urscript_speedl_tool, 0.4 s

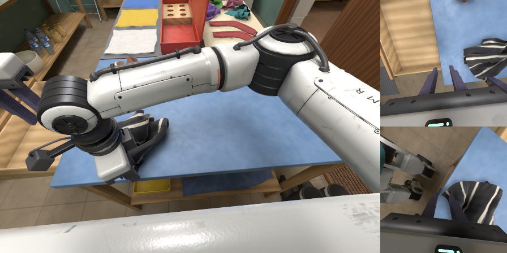R -156 414 138, 0 100 0, -47 0 88, 35. L -386 326 246, 0 100 0, 100 0 9, 39. Base. Head -5 56. Camera 1252, 0 83 56, 100 0 0

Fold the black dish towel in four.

speedl(in_tool([0.000, 0.000, 0.051, 0.01, 0.00, -0.09]), a=5) # right
rq_move(185) # right
speedl(in_tool([0.000, 0.000, 0.000, 0.00, 0.00, 0.00]), a=5) # left
rq_move(178) # left
set_base([0.000, 0.000, 0.000])
set_head([0.00, 0.00])
